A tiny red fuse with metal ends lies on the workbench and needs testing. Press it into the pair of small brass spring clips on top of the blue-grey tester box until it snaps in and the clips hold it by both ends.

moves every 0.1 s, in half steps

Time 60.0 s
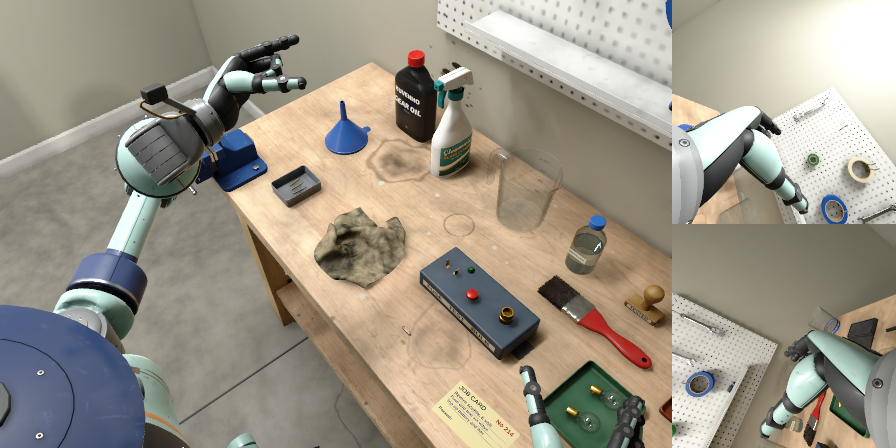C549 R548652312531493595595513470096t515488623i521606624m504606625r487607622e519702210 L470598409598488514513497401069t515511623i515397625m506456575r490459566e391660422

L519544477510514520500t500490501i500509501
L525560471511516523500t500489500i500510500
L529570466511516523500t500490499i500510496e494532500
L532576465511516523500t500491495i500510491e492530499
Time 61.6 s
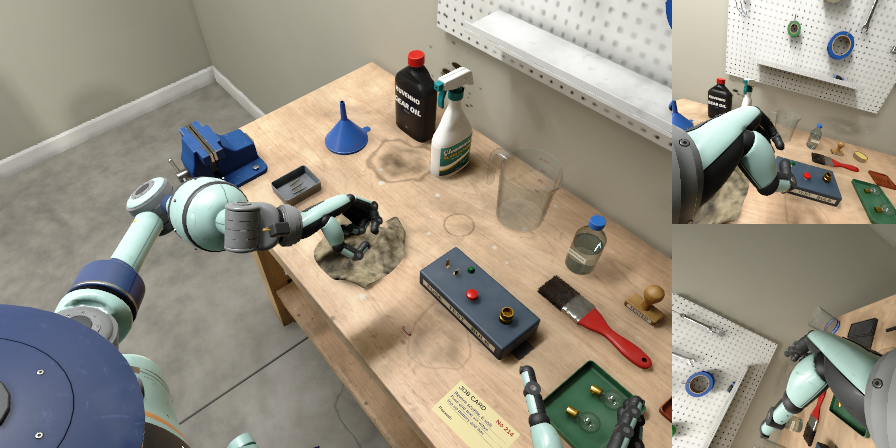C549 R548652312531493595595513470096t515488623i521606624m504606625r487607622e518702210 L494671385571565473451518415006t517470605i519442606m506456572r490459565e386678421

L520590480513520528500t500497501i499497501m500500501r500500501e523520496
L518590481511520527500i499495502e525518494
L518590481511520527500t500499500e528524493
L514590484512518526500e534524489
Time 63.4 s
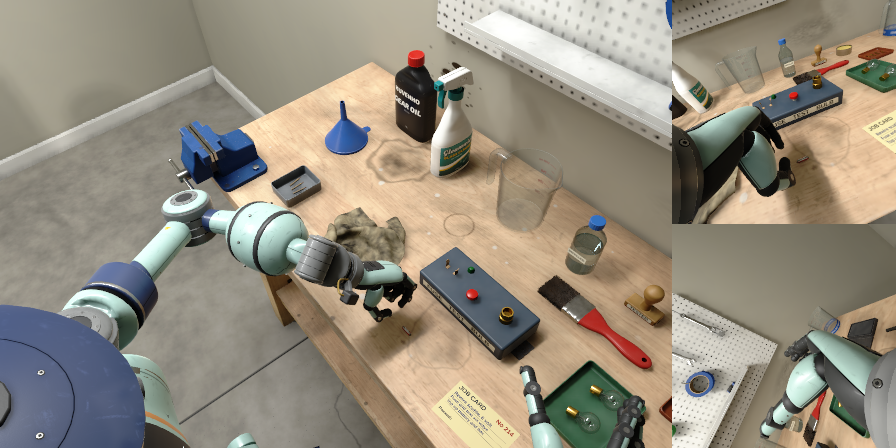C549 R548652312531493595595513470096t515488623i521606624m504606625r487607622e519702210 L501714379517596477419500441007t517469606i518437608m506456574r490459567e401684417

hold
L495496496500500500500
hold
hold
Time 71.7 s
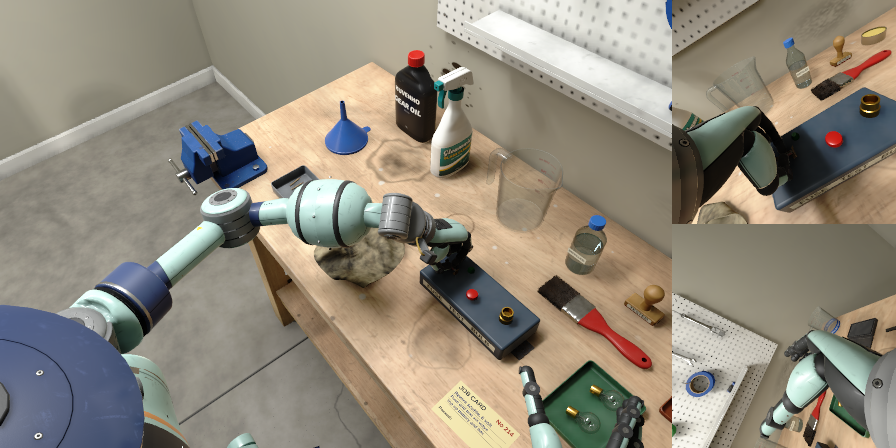C549 R548651312531493595595513470096t515488623i521606624m504606625r487607622e518702210 L530713402508599491417501445000t517463606i519447608m506455563r489457556e423678410

L498514493
L498520493
L498524493499500502500
L500528494
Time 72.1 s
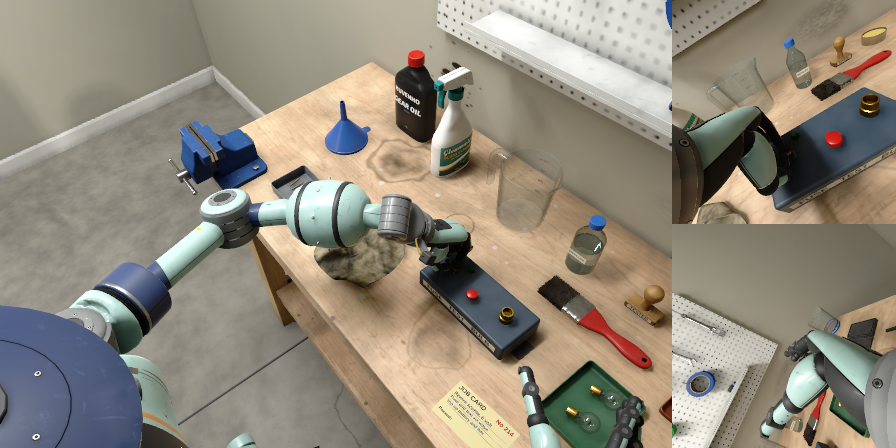C549 R548651312531493595595513470096t515488623i521606624m504606625r487607622e518702210 L530713402508599491417502445000t517463606i519447607m506455563r489457556e423678410

L500534494
L498534493
L500534494t503481490
L500536494
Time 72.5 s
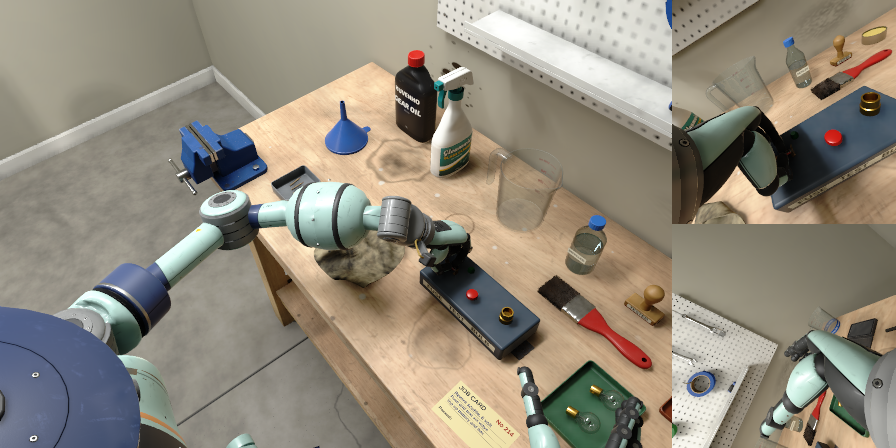C549 R547651311531493595595512470096t515488623i521606624m504606625r487607622e518702210 L530714402509599491417502445000t517463604i519448606m506455563r489457556e423679410

hold
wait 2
L499526496
L498516495
L498506495
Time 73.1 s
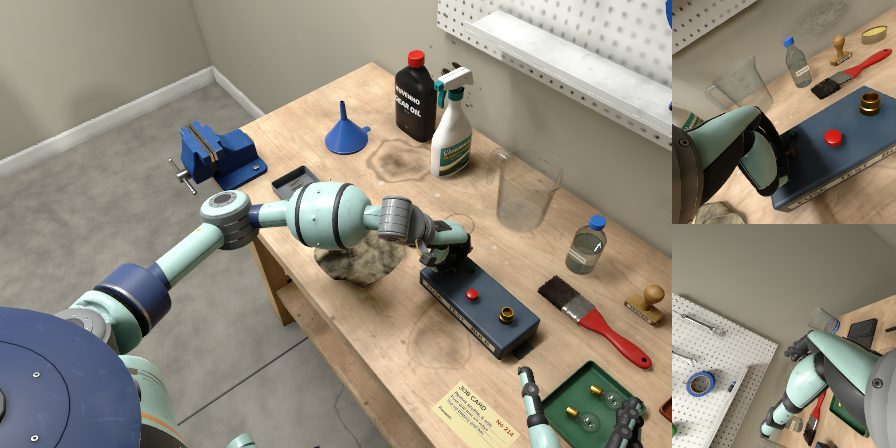C549 R547651312531493595595513470096t515488623i521606624m504606625r487607622e518702210 L530714402508599491417502445000t517463604i519448606m506455563r489457556e424679410

L498498495
L499494496
L499490496
hold
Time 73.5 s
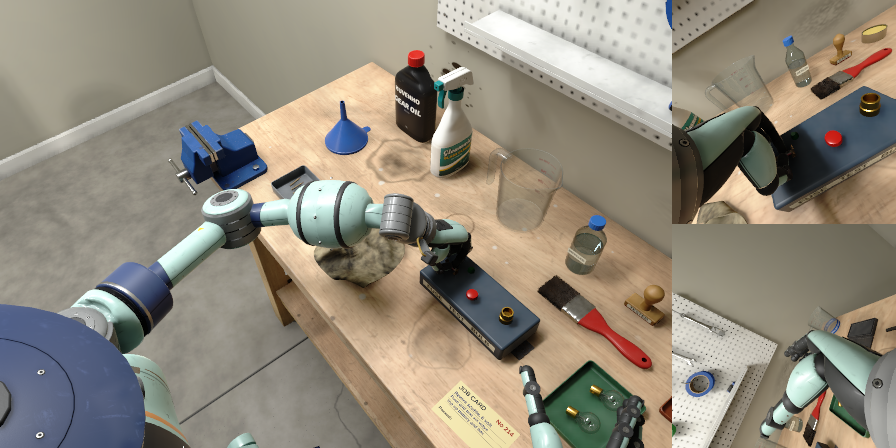C549 R548652312531493595595513470096t515488623i521606624m504606625r487607622e519702210 L530713402507599490417500444000t517462606i519448608m506455563r489457556e424678410

hold
hold
L499494496t502490494i502510493e515494493
L499496496t500500499i500501500
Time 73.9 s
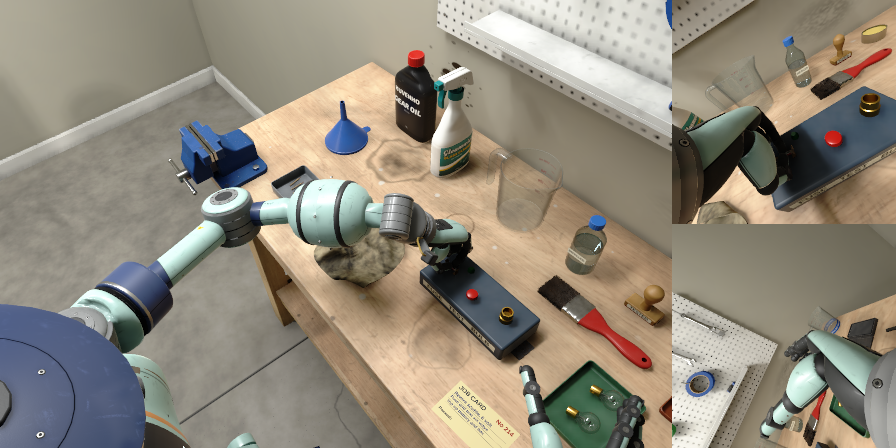C549 R548652312531493595595513470096t515488623i521606624m504606625r487607622e519702210 L530713402507599491417500445000t517463606i519448608m506455563r489457556e424678410

Lt500501500i500499500
Lt500501500
L498496495t500501500i500499500
L497492497t500501500i499499500
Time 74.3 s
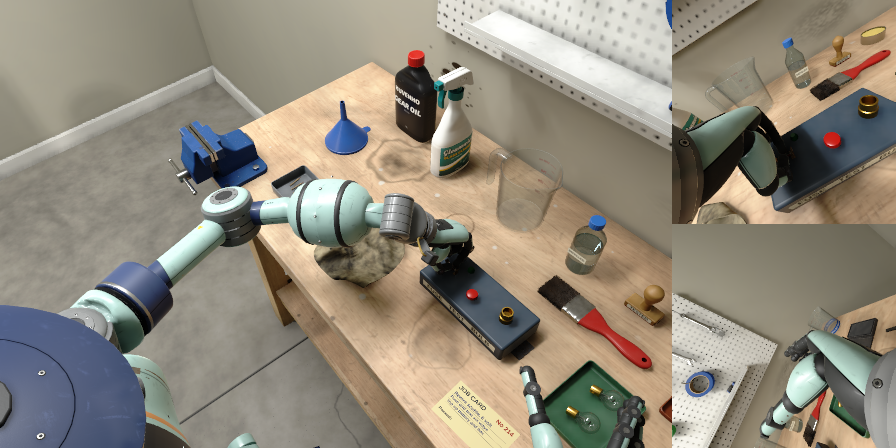C549 R548652312531493595595513470096t515488623i521606624m504606625r487607622e519702210 L530713402507599490417501445000t517464606i519447608m506455563r489457556e424677410

L496486499t500505500i499495500m500500501
L496480499t501508500i499490499m500501505r500502504
L496476499t500509499i498488499m500501504r500501505
L496472499t500509500i499488500m500501507r500501505
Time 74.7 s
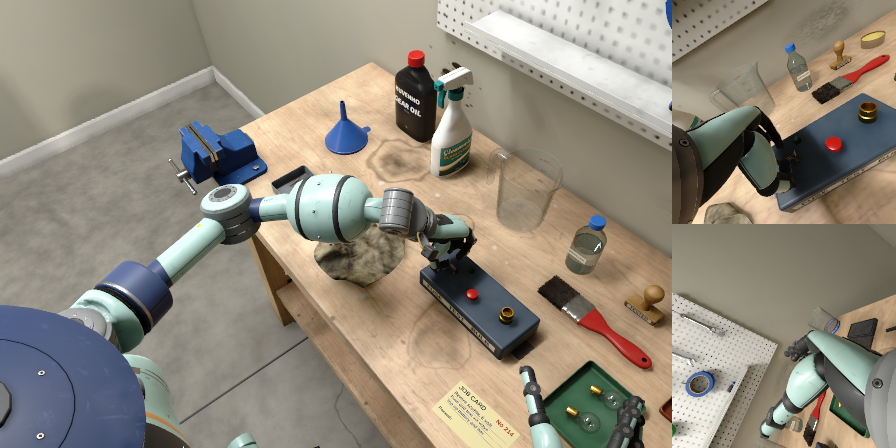C549 R548652312531493595595513470096t515488623i521606624m504606625r487607622e519702210 L530709402507599490417501445012t517473605i518436608m506456567r489459560e424676411

L492464499496494492500m500500506r501501505
L487458500492490482500t500503501m500500506r501501505
L480454501489488477500t500500501
L473452503487486476500r500500502
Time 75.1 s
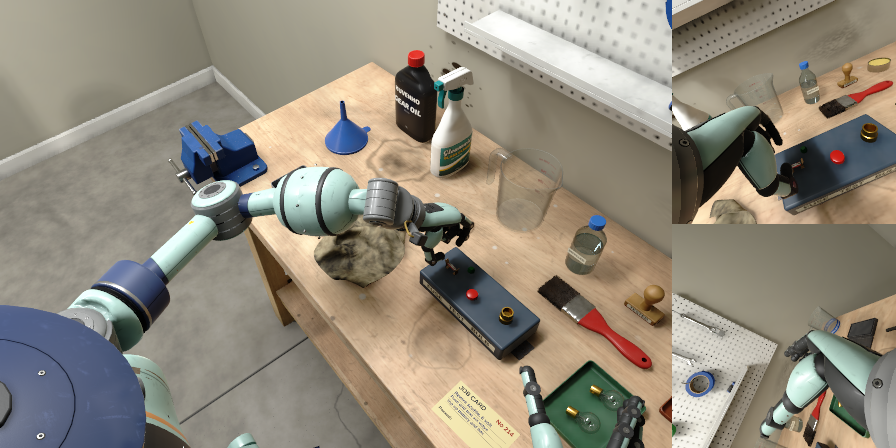C549 R548652312531493595595513470096t515488623i521606624m504606625r487607622e519702210 L528701402518597486420506440019t517477606i517430608m506456574r490460565e419675413

L467452503488484474500
L462458505487484472500
L456462505487482472500
L450468508485482471500
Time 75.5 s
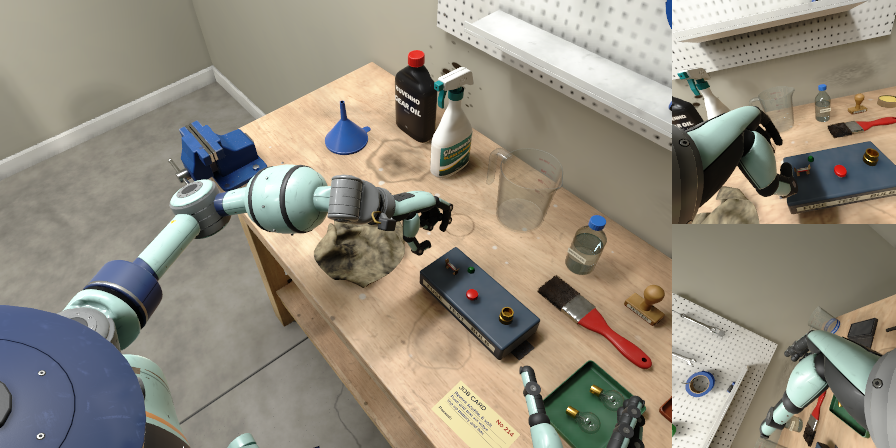C549 R548652312531493595595513470096t515488623i521606624m504606625r487607622e519702210 L520691403542589481433517428018t517476607i517430608m506456574r490460566e408678417

L446474508485482471500e440518512
L444480507485484471500
L442484507487484472500
L445490506486484474500
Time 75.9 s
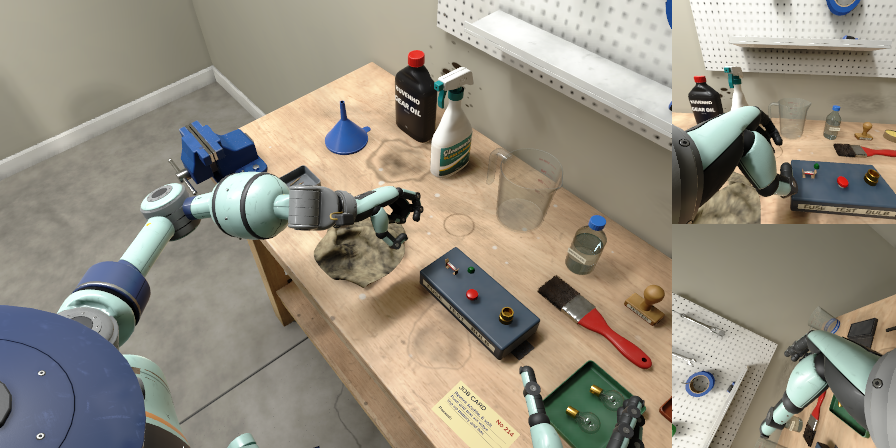C549 R548652312531493595595513470096t515488623i521606624m504606625r487607622e519702210 L510686405562575479446522418018t517476607i517430608m506456574r490460566e391682420

L452494504486484474500
L458498504488484474500
L470500502489486477500
L479500499490488480500
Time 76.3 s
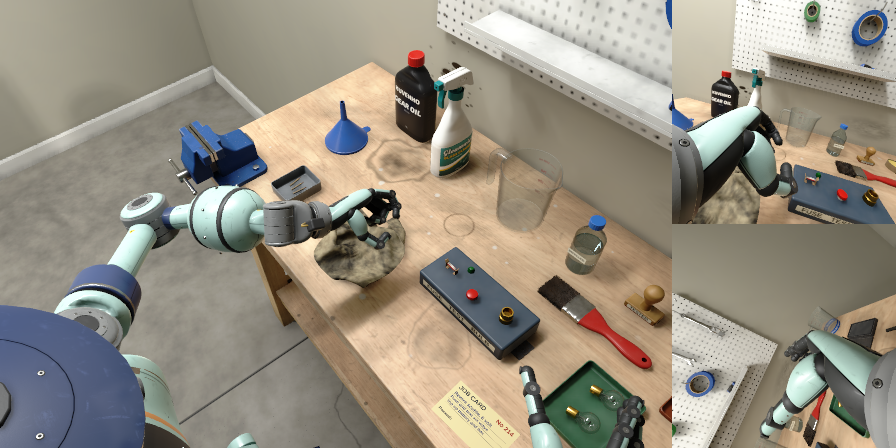C549 R548652312531493595595513470096t515488623i521606624m504606625r487607622e519702210 L502686406577560481460523411018t517476607i517430608m506456574r490460566e379686419

L490502498494492487500
L496500499
hold
hold
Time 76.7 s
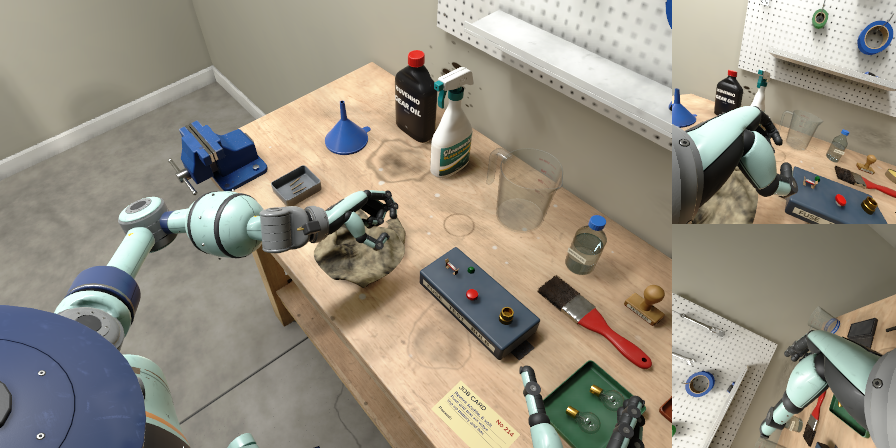C549 R548652312531493595595513470096t515488623i521606624m504606625r487607622e519702210 L502686406580557481463523410018t517476607i517430608m506456574r490460566e378688418

hold
hold
hold
hold
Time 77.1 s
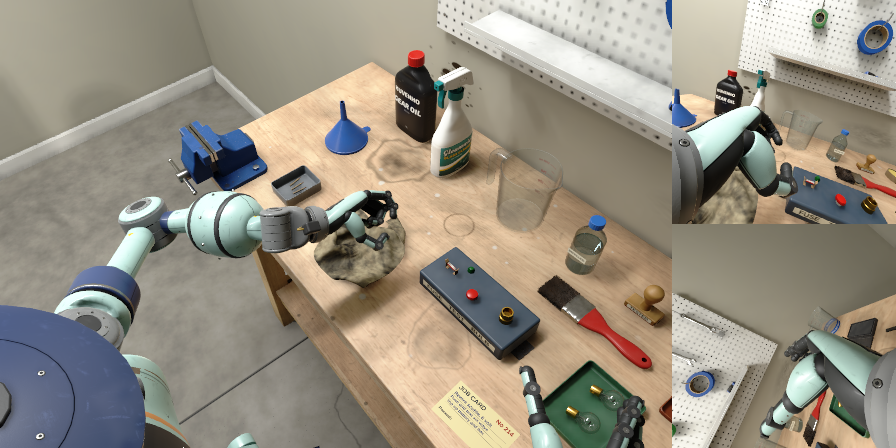C549 R548652312531493595595513470096t515488623i521606624m504606625r487607622e519702210 L502686406580557481463523410018t517476607i517430608m506456574r490460566e378688418

hold
hold
hold
hold
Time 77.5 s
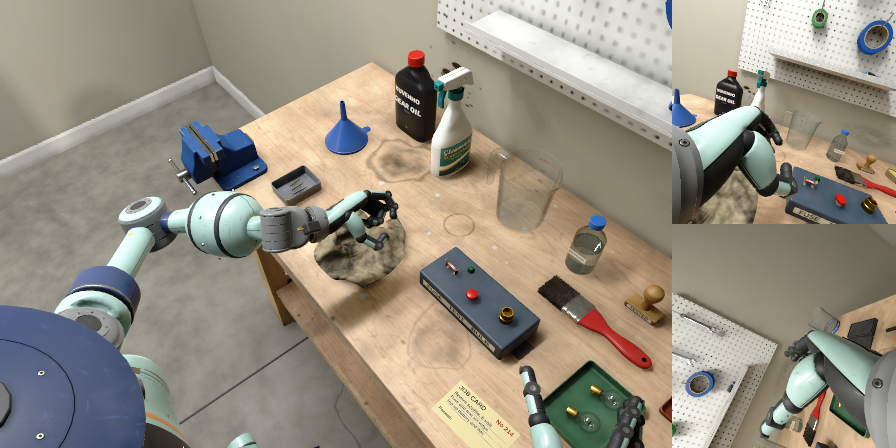C549 R548652312531493595595513470096t515488623i521606624m504606625r487607622e519702210 L502686406580557481463523410018t517476607i517430608m506456574r490460566e378688418

done
